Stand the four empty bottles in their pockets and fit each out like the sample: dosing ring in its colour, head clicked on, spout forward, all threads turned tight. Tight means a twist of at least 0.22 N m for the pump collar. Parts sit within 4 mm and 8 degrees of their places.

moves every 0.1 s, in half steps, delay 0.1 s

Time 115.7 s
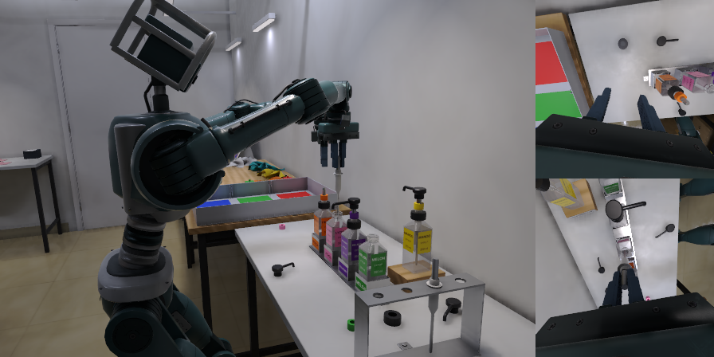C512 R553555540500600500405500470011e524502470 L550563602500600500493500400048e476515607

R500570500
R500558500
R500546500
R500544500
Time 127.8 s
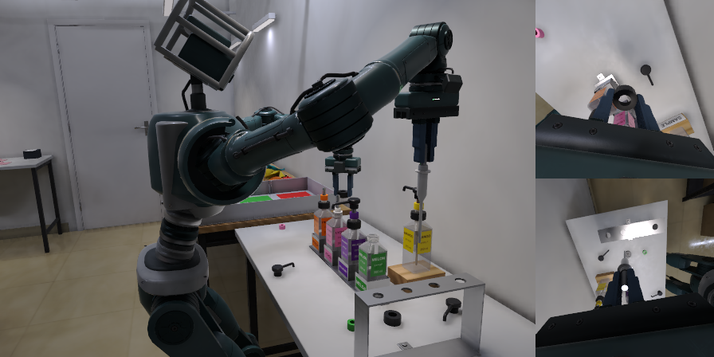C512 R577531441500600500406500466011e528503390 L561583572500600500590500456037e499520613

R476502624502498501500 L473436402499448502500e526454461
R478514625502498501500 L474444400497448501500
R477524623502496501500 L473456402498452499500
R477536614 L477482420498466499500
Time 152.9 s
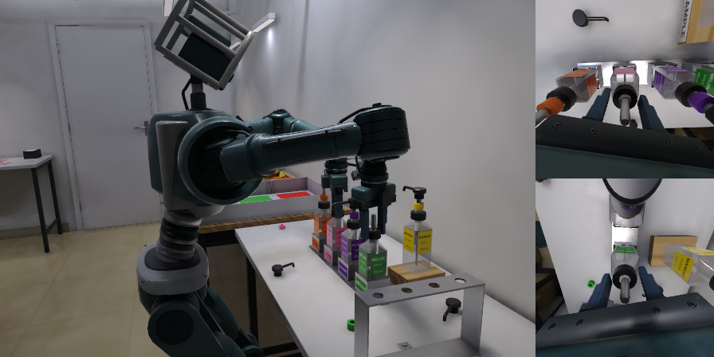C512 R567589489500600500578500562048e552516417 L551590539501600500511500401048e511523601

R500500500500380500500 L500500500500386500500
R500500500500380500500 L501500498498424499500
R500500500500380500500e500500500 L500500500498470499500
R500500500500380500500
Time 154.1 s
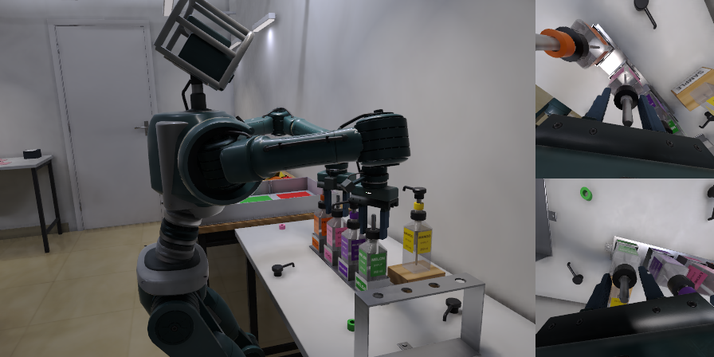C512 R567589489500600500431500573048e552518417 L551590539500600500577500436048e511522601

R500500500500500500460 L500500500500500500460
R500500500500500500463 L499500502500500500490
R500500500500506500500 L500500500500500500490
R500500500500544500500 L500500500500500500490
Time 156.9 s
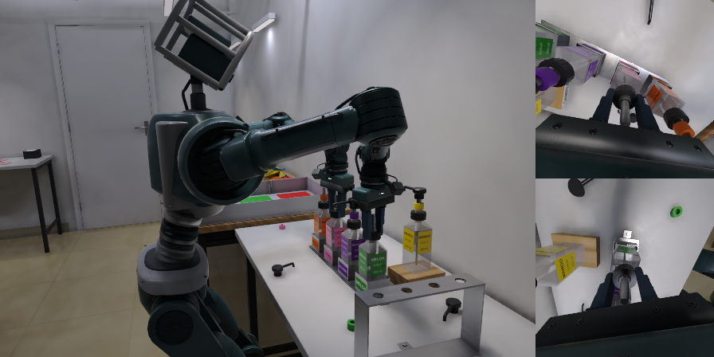C512 R567589489500600500415500448036e551507420 L551590539500600500454500589036e511526601

R500502500502530501500
hold
hold
R499502502500500500500 L500502500500514500500
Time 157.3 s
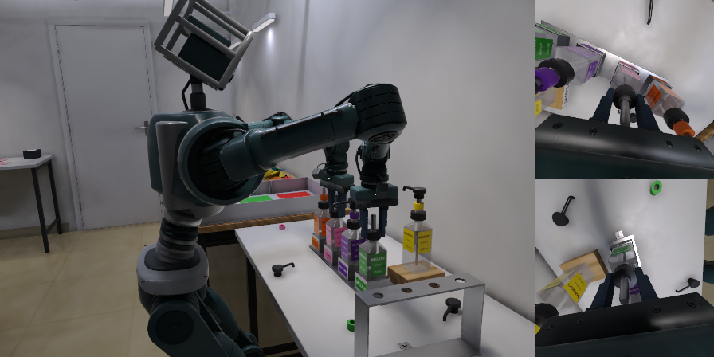C512 R567589489500600500402500479036e550507421 L551590539500600500454500589036e511526601

L500502500500530500500
L500502500500538500500
L500502500500538500500
L500502500500534500500
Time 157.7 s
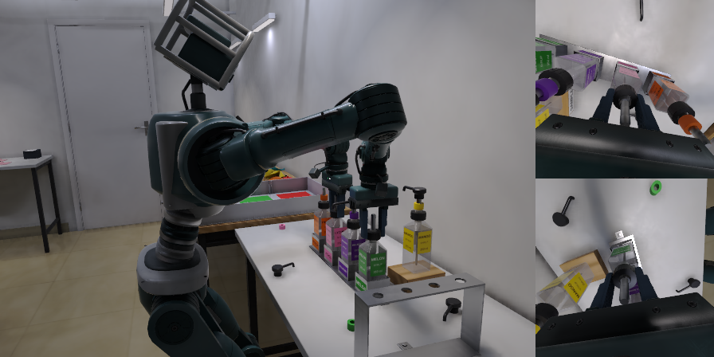C512 R567589489500600500402500480036e551507421 L551590539500600500470500595036e511526601

L500502500500528500500
L500502500500524500500
L500502500500524500500
L500502500500526500500
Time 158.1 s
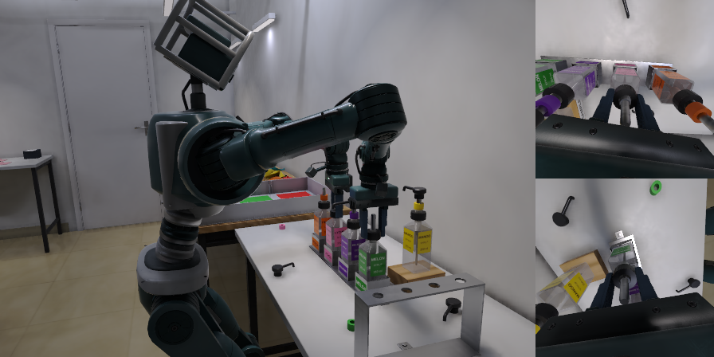C512 R567589489500600500402500480036e551506421 L551590539500600500491500600036e511526601

L500502500500526500500e501494498
L500502500500526500500
L500502500500526500500
R500500500500500500500 L500500500500496500500
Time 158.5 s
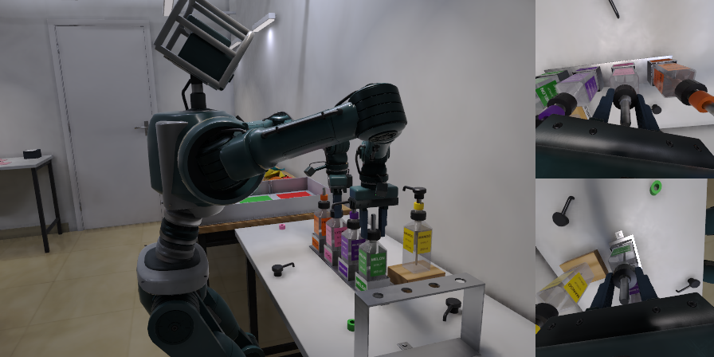C512 R567589489500600500402500480036e551506421 L551590539500600500508500600037e511525601

hold
hold
hold
hold
R500500500500500500512 L500500500500498500516
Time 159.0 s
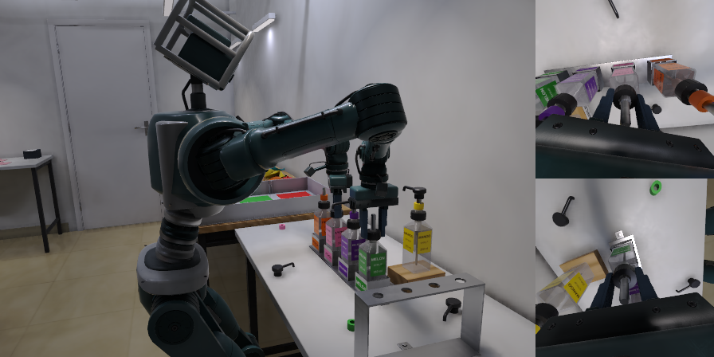C512 R567589489500600500402500480036e551506421 L551590539500600500507500600036e511525601

R500500500500492500500 L500496500
R500500500500452500500 L500476500
R500500500500406500500 L500450500499500502505
R500500500500384500500 L500418500
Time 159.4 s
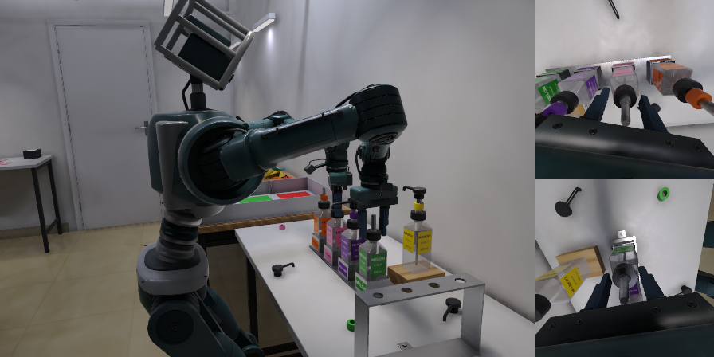C512 R567589489500600500409500457048e551507421 L551587539500600500506500600054e511525601

R500500500500380500500e502510496 L505404507500494500500
R500500500500380500500 L527434536500460500500
R500500500500378500500 L553482569500422500500
R502500501499378502500 L565534584500400500500
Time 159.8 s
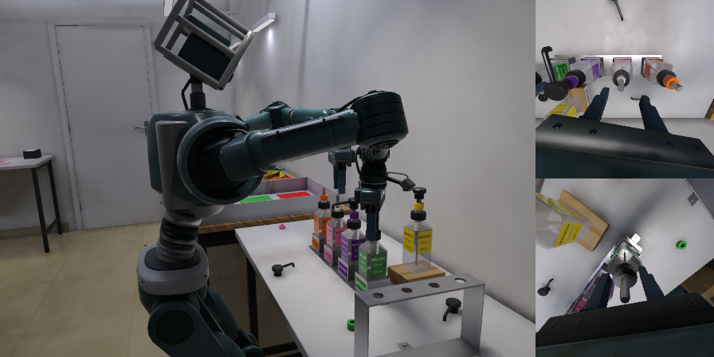C512 R566589489500600500475500403048e551510419 L555572543500600500487500599054e509517602

R503500499499380502500e501506498 L565566584500396500500e495526511
R501500498500380500500 L561586579498394499500e502534505
R500500500500380500500 L559592574499392497500
R499500502500378500500 L554602567501392498500
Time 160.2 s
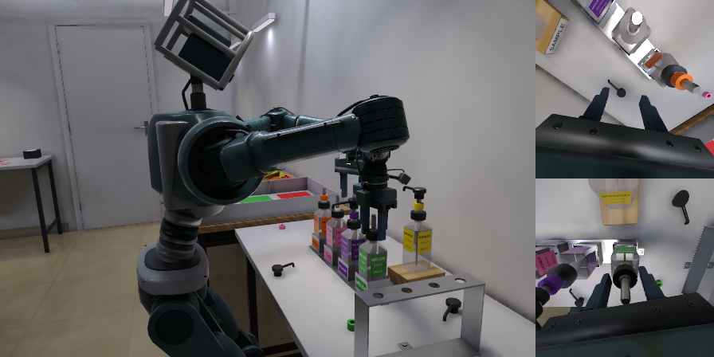C512 R567589489500600500559500419048e551512419 L569585560499600499422500562054e508522604

R500502500500380500500 L548606560500394500500
R501500498500380500500 L539606548501402498500
R500500500499380502500e501506498 L527600536501414498500
R500500500499380502500 L517576520501446498500
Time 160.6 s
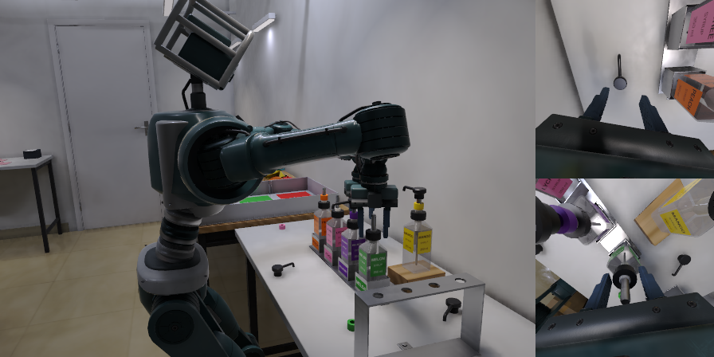C512 R567589489500600500600500494048e552514418 L578607572499600500400499492054e511533601

R500500500500380500500 L507552508501476498500
R498500499500380500500e499504497 L502526501
R498500499499380502500
R500500500499378502500
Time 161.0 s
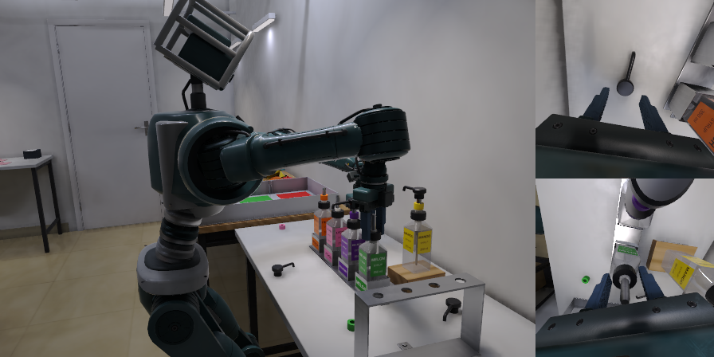C512 R567589489500600500568500573048e552516417 L579616574500600500403500475054e512539599

R502500501500380500500e501506498
R500500500500380500500
R500500500499380502500 L500502500
R500500500499380502500e500502500
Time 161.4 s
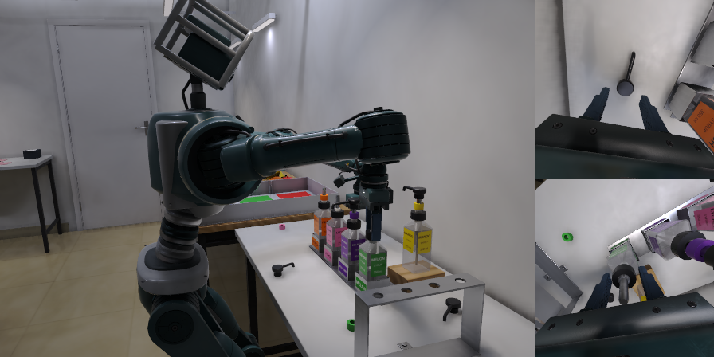C512 R566589489500600500487500599048e552517417 L579616574500600500403500475054e512539599

R501500498500386500500
R500500500500428500500
R500500500500474500500
R500500500500496500500
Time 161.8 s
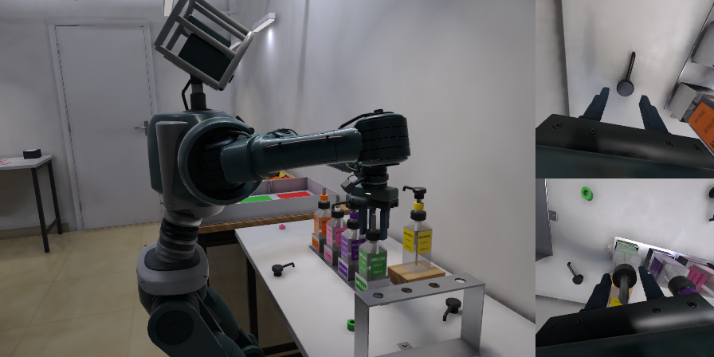C512 R567589489500600500430500571048e552518417 L579616574500600500403500475054e512540598

R500500500
L500504500
L501524498
L500544496500498500500
L500552496
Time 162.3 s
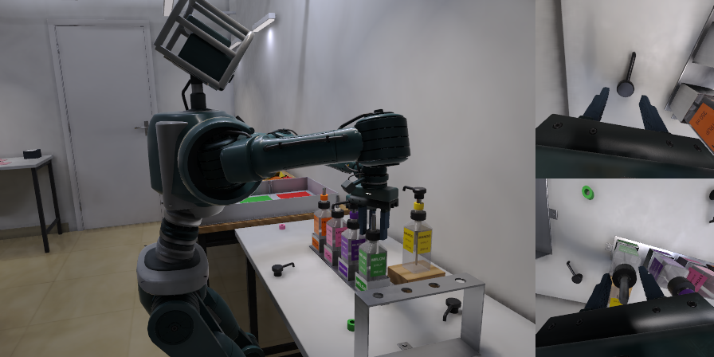C512 R567589489500600500430500571048e552518417 L579618574500600500403500475054e512541598

L501546498
L500528500
L500510500
hold
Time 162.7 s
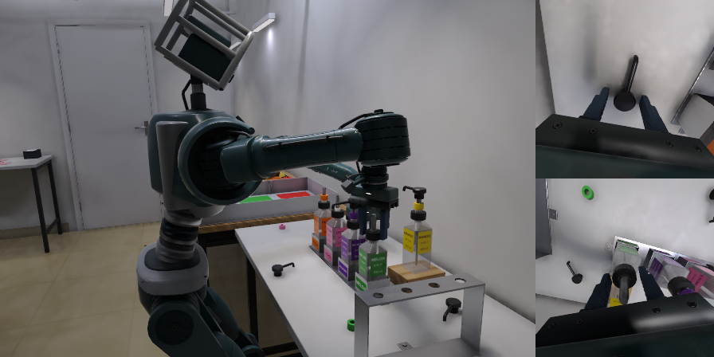C512 R567589489500600500430500571048e552518417 L579627573500600500403500474054e513546595

L500500500500500500460
L500500500500500500460
L500500500500500500460
L500498500500500500461
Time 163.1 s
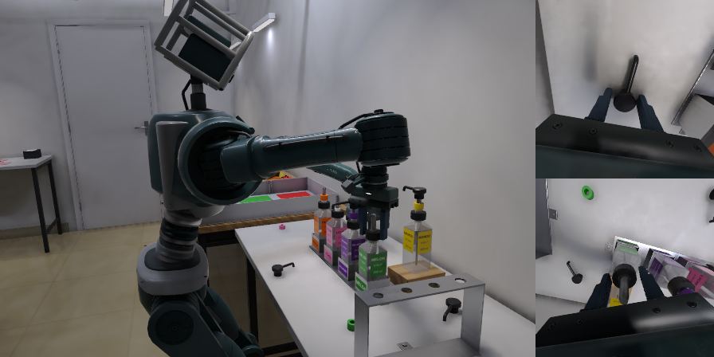C512 R567589489500600500430500571048e552518417 L579628573500600500403500474040e513546595

hold
hold
L500500500
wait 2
R500500500500500500460
R500500500500500500460
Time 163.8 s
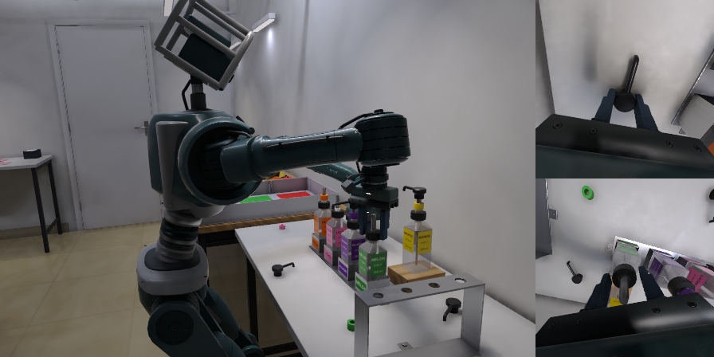C512 R567589489500600500430500571048e552518417 L579627573500600500403500474033e513546595

R500500500500500500460
R500500500500500500463
hold
hold
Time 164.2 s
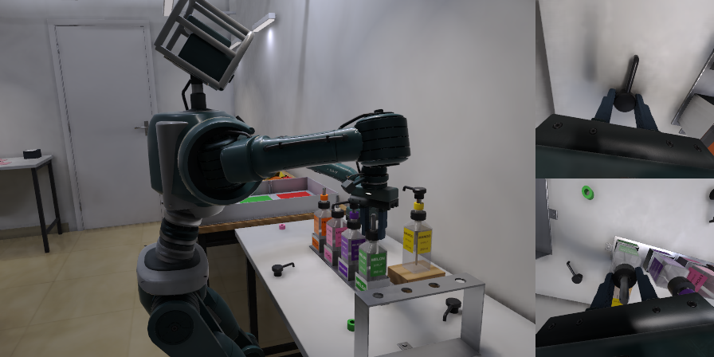C512 R567589489500600500430500571036e552518417 L579627573500600500403500474033e513546595

R500500500500526500500 L500488500500502500500
R500502500500572500500 L500468500500506500500
R500502500500608500500 L494440499500520500500
R500502500500618500500e500490504 L486416497500544500500
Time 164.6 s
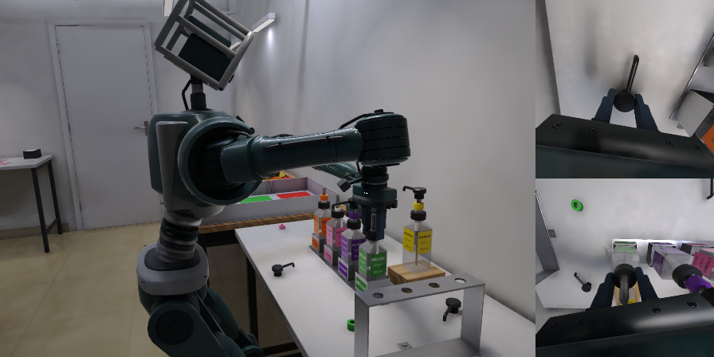C512 R567589489500600500457500590036e552518417 L579623573500600500403500478033e513544596

R500502500501620498500 L476398495500562500500
R500502500501620498500 L469394491499568502500
R500502500500620500500 L461394489501570503500
R500502500500620500500e499492502 L454394488501572503500e471440532
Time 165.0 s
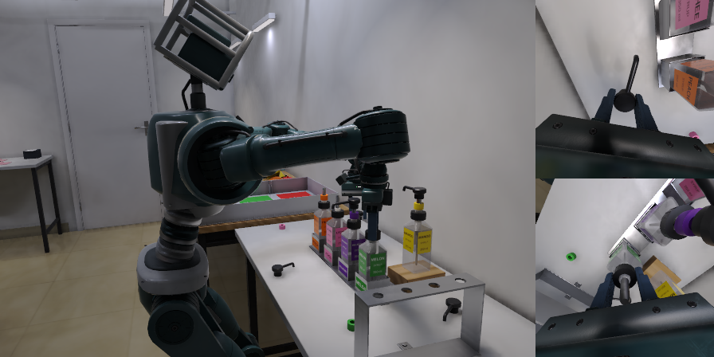C512 R567589489500600500542500591036e552517417 L574602572501600500402501522033e509533604

R499502502501622498500 L446396487499572502500
R499502502501620498500 L443400485499570502500
R501502503501620498500e500492504 L439402483501570503500
R502502501501620498500 L435404483501572503500
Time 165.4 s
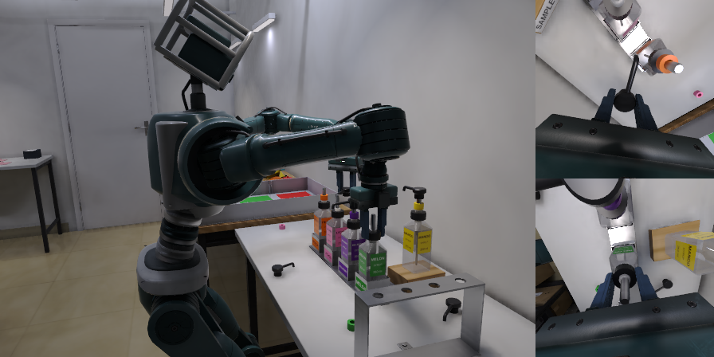C512 R567589489500600499597500525036e552515418 L562580569501600500426501568033e502522611

R502502501501620498500 L433416482501568503500
R502502501501620498500e499490502 L431430481499564502500
R502502501501620498500 L443458485499546502500
R502502501501622498500 L462490490499524502500
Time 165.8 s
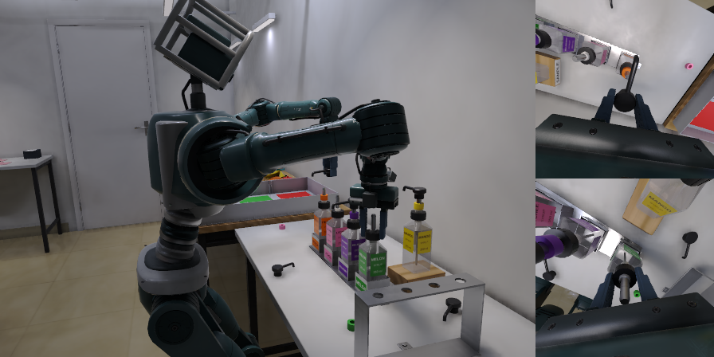C512 R567589489500600500581500442036e552514418 L548563565501600500466501594033e494514616

R502502501500620500500e498490504 L480512495
R502502501500620500500
R500502500499620497500 L498504499
R500502500499620497500
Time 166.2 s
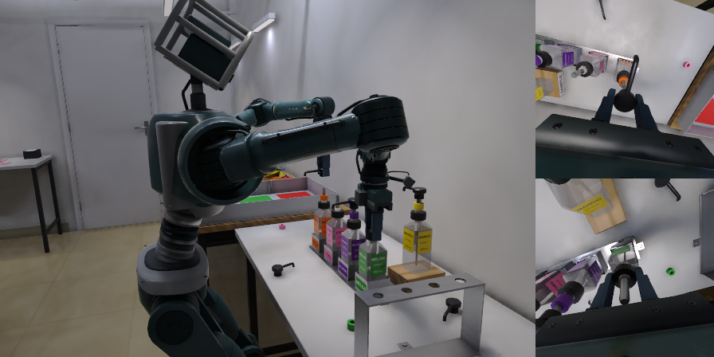C512 R567589489500600500506500400036e551511419 L544564564500600499472500596033e492514617

R502502501500620500500e499488506
R502502501500622500500
R500502500500620500500
R500502500501620498500
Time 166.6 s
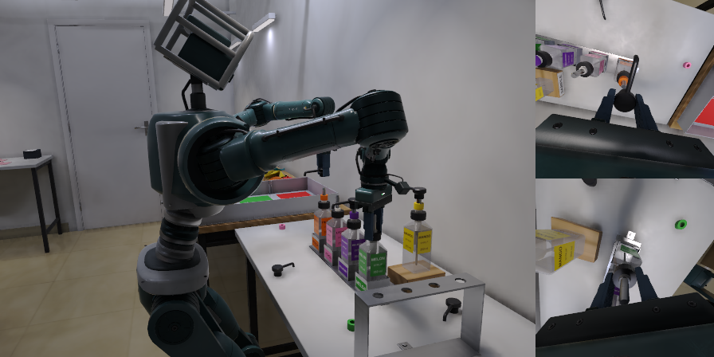C512 R567590489500600500427500431036e551509420 L544564564500600499472500596033e492514617

R500502500500594500500e499490506
R499502502500548500500
hold
R500502500500502500500
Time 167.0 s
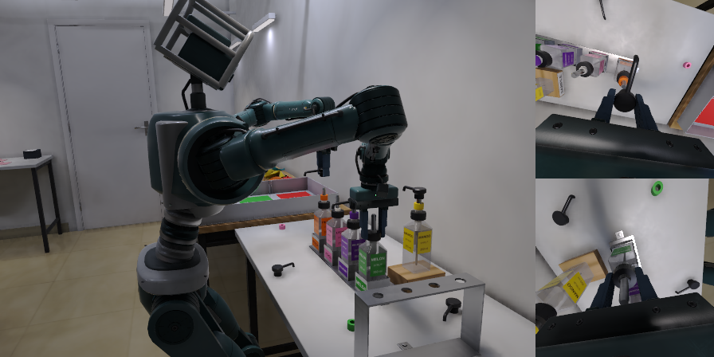C512 R567590489500600500402500479036e551507421 L544564564500600499472500596033e492514617

hold
hold
L501522498
L502540496
L504544497
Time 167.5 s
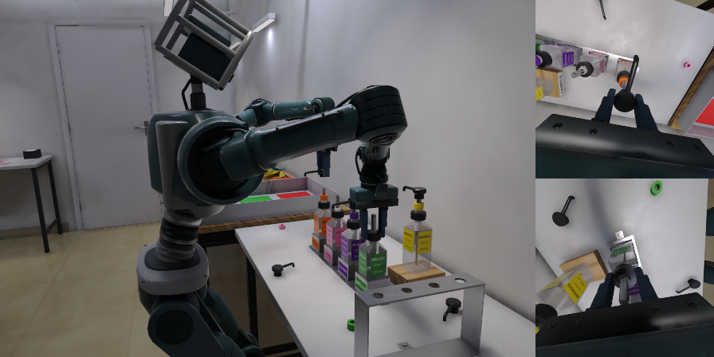C512 R567590489500600500402500479036e551507421 L544565564500600499472500596033e492515617

L503536499
L500528500501500498500
L500522500
L500518500
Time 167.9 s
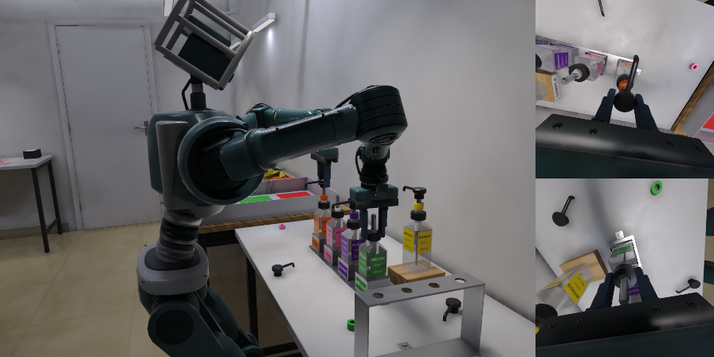C512 R567590489500600500402500479036e551507421 L545573564500600500472500596033e493519618

L500518500e500500500
L500522500
L500524500
hold
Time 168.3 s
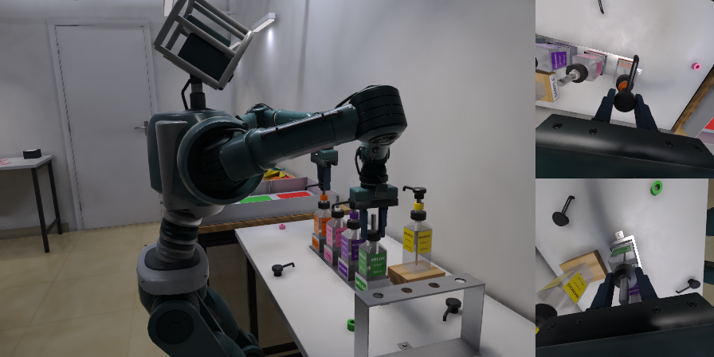C512 R567590489501600500402500479036e551507421 L545575564501600500472500596033e493519618

L498516499
hold
hold
R502502501500500500512 L500508500499502502515
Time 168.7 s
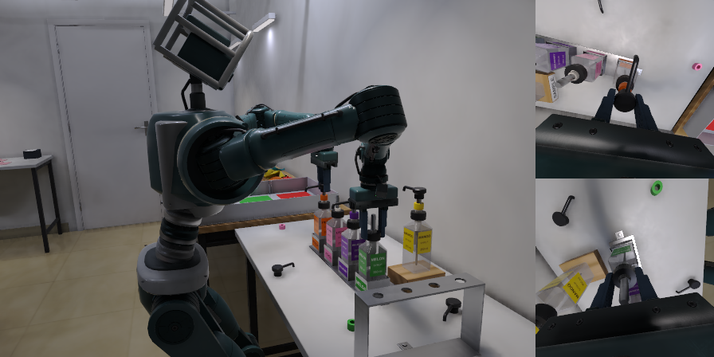C512 R567590489501600500402500479036e551507421 L545576564501600500471500596033e493519618

R502502501500492500500 L500500500
R500500500499450502500 L500488500499500502500
R500498500499406502500 L500464500
R500498500500384500500 L496434504500500500496
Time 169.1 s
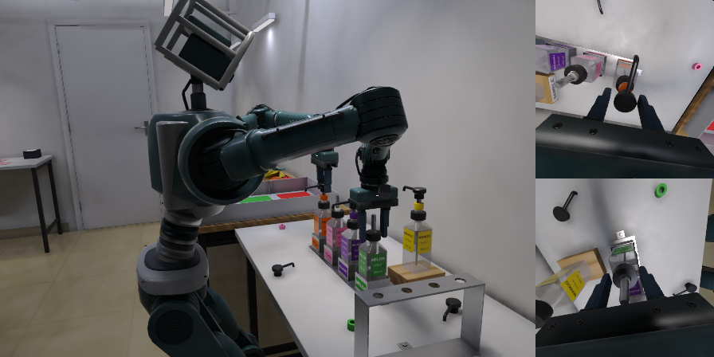C512 R567590489500600499406500465048e551508420 L545576564500600500472500596048e493519618

R500500500500380500500e501506498 L489418517
R500500500500380500500 L469440549
R499500502500378500500 L451480581
R499500502500378500500 L443524592
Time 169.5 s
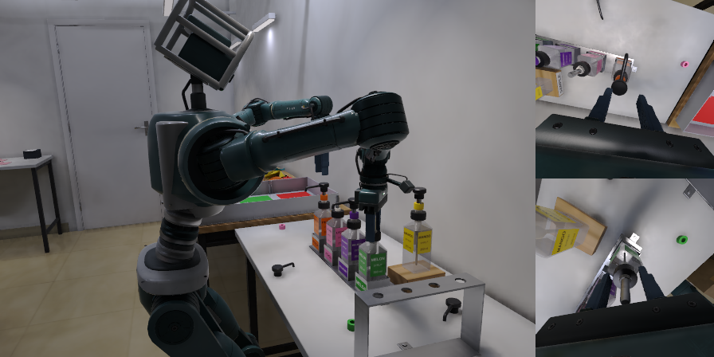C512 R567590489500600500466500406048e551510419 L542562568500600500472500596044e488514620

R500500500500378500500e502508496 L444554590e405530542
R501500498499380502500 L447570585
R501500498499380502500 L451574581502500501500
R500502500500380500500e501508498 L453580577
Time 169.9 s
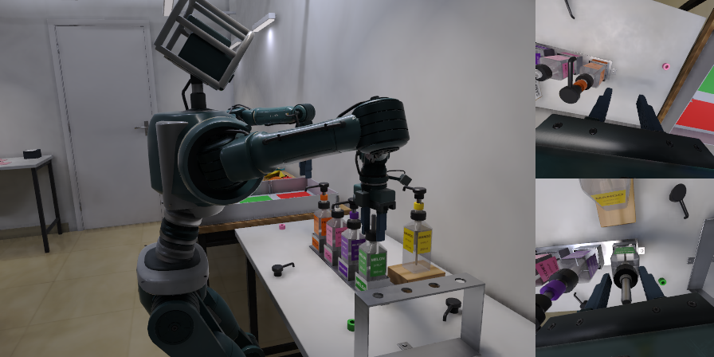C512 R567590489500600500552500414048e551512419 L530571587500600499472501596044e468520630

R500500500500378500500 L454584575
R500500500500378500500 L455588573
R500500500500380500500 L456590570
R500500500499380502500e501506498 L459592564
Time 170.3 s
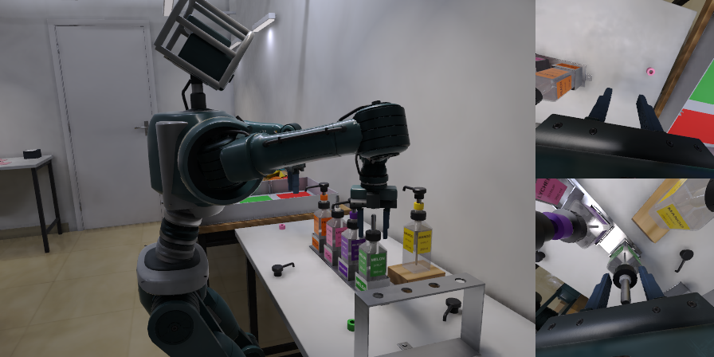C512 R567590489500600500599500486048e552515418 L520589603500600499472501596044e451528632

R500500500499378502500 L460594563
R500500500499378502500e500500500 L466592555
R500502500500380500500 L474586543
R500500500500378500500 L484568528502500501500
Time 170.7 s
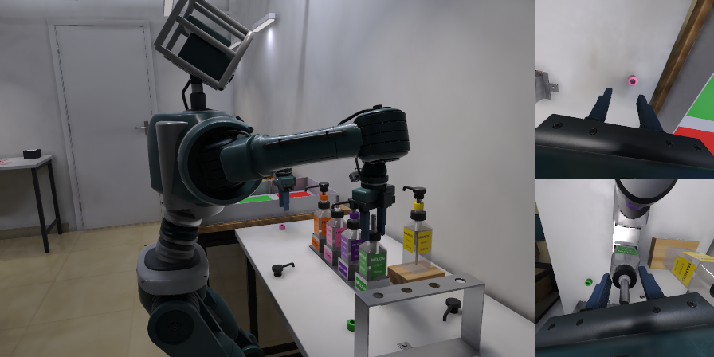C512 R567590489500600499574500567048e552516418 L512608616500600499472501596044e442532632

R500500500499378502500 L491544513
R503500499499380502500e501504498 L498522504
R501502498500380500500
R500500500500378500500
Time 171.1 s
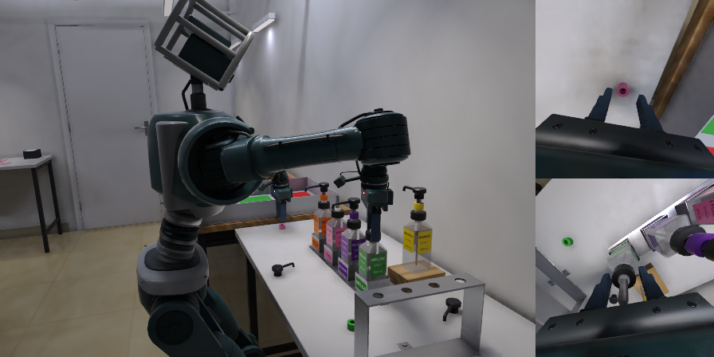C512 R567590489500600499494501600048e552517417 L509619620500600500472500596044e442533632

R500500500499388502500 L500500500
R500500500500428500500e500500500
R500500500500472500500
hold
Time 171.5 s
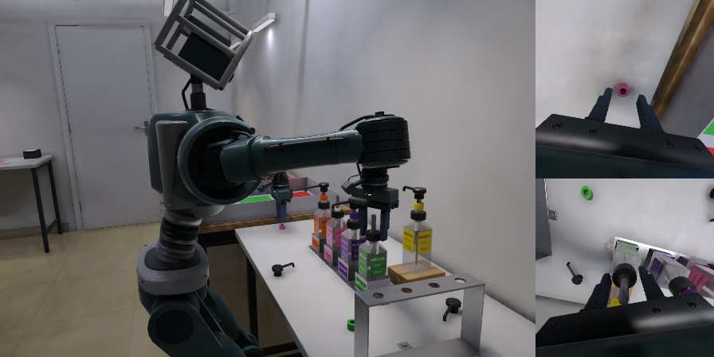C512 R567590489500600500428500570048e552519417 L509619620500600500472500596044e443533632

R500500500
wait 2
R500500500500500500460
R500500500500500500460
R500500500500500500460
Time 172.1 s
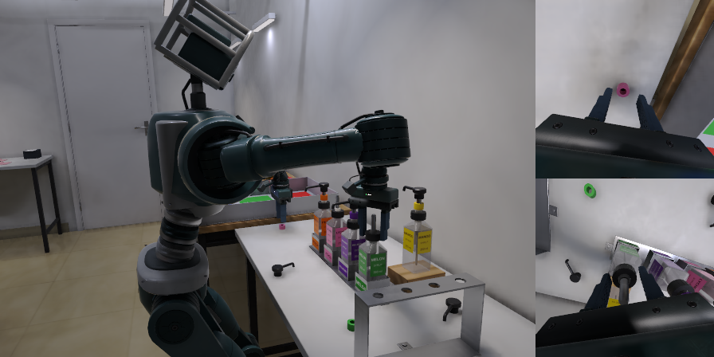C512 R567590489500600500427500568047e552518417 L509619620500600500472500596044e443533632

R500500500500502500462
hold
R500500500500500500500
R500500500500524500500
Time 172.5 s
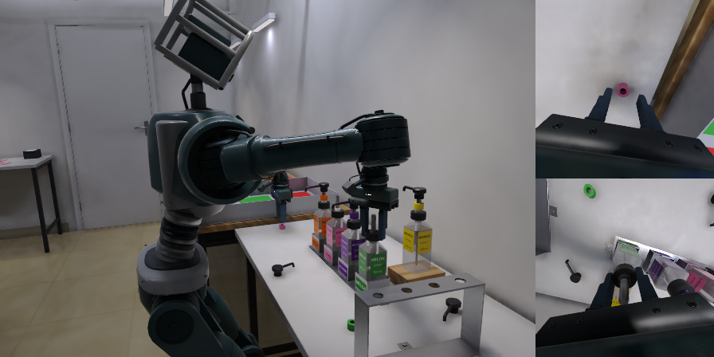C512 R567590489500600499427500568037e552518417 L509619620500600500472500596044e443533632

R500502500500568500500
R500502500500600500500e499492502
R500502500501612498500
R500502500501614498500
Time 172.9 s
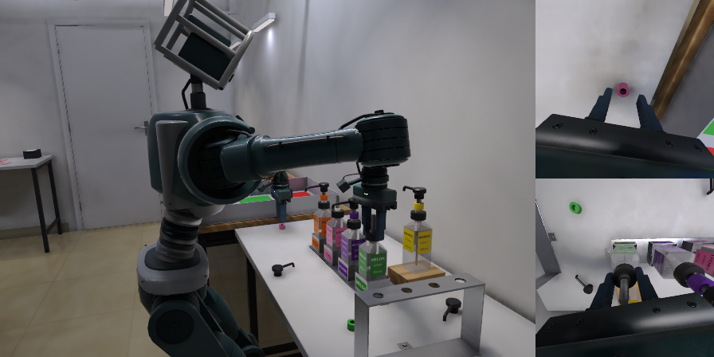C512 R567590489500600499461500592037e552518417 L509619620500600500472500596044e443533632

R500502500501612498500
R500502500500614500500e499492502
R501502503501614498500
R499502502501614498500
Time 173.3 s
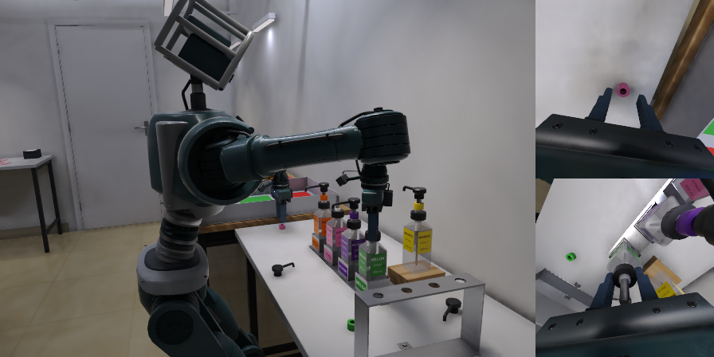C512 R567590489500600499542501591037e552517417 L509619620500600500472500596044e442533632

R499502502501612498500
R502502501501612498500e499490502
R502502501501614498500
R501502503501614498500
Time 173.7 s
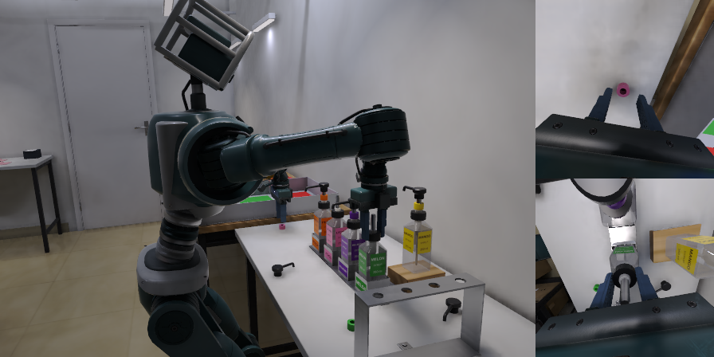C512 R567590489500600499595500530037e552515418 L509619620500600500472500596044e442533632

R501502503501614498500
R502502501501612498500
R502502501501612498500e499490502
R502502501501614498500
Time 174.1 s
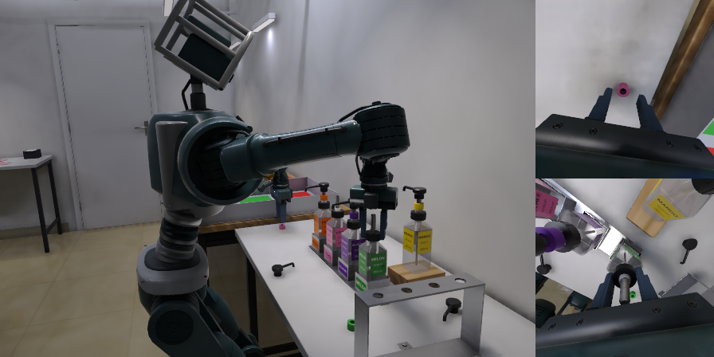C512 R566590489500600499587500451037e552514418 L509619620500600500472500596044e442533632

R502502501501614498500
R502502501501614498500e498490504
R502502501501614498500
R500502500500602500500
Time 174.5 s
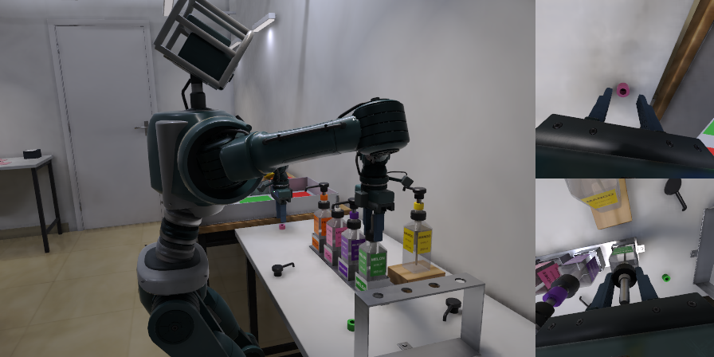C512 R567590489500600500522500402037e551512419 L509619620500600500472500596044e443533632

R500502500500586500500
R500502500500566500500
R500502500500550500500
R500502500500538500500
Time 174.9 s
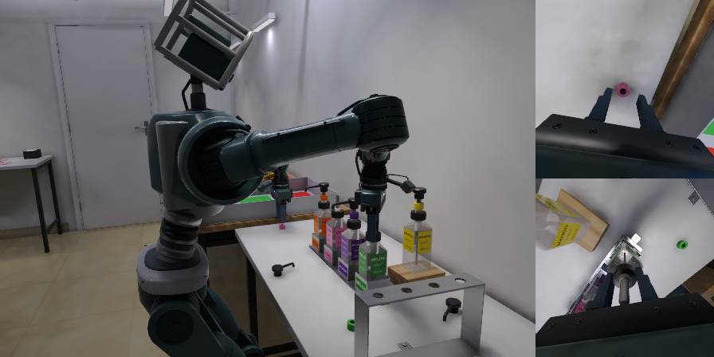C512 R567590489500600500459500409037e551511419 L509619620500600500472500596044e443533632

R500502500500530500500e499490506
R502502501500526500500
R502502501500526500500
R500502500500522500500
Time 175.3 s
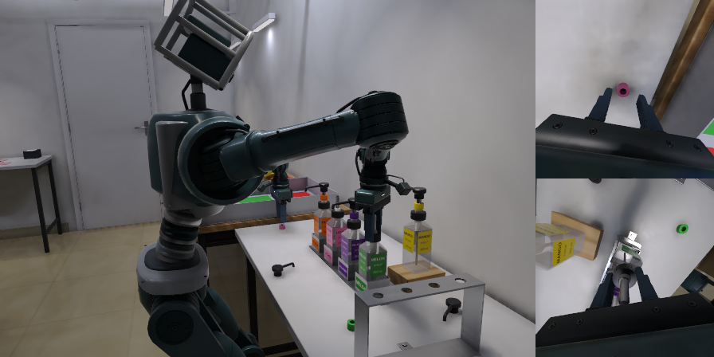C512 R567590489500600500439500421037e551510420 L509619620500600500472500596044e443533632

R499502502500516500500
R499502502500510500500
R499502502500510500500
R500500500500498500500
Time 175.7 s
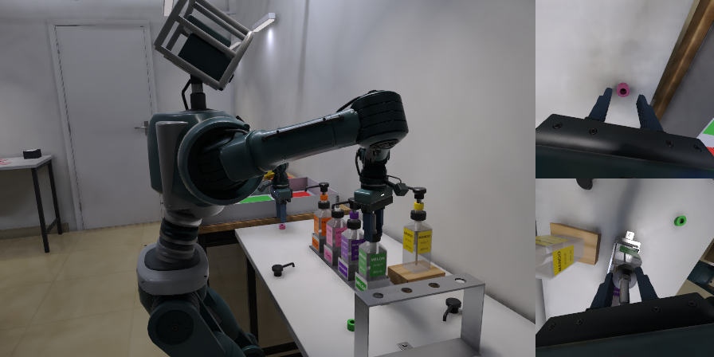C512 R567590489500600499430500428036e551509420 L509619620500600500472500596044e443533632

hold
hold
hold
hold
R500500500500500500516
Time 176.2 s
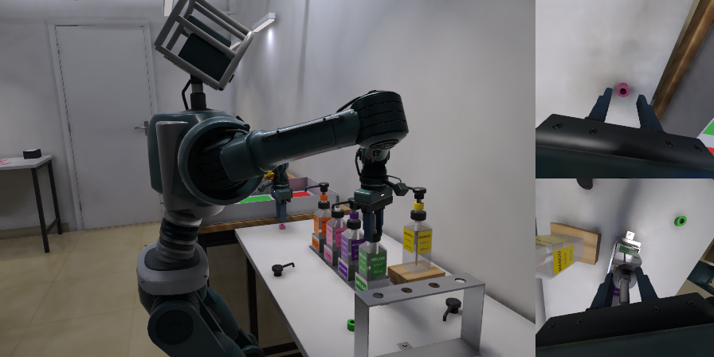C512 R567590489500600500431500428036e551510420 L509619620500600500472500596044e442533632

R500496500 L500502500
R500480500502500501500 L501518498
R500456500 L504534497
R500426500 L504540497
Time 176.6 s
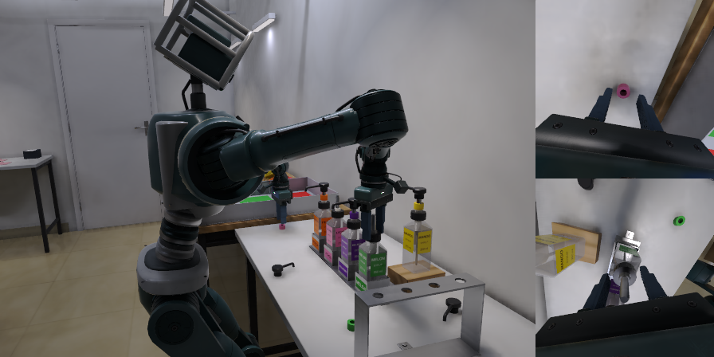C512 R567587489500600500431500428052e551509419 L510622619500600500472500596044e443534632

R496406496499498502492 L501534498500500500460
R483420467499492502500 L501520498500500500460
R467452437500486500500 L500506500500500500462
R458502414500482500500
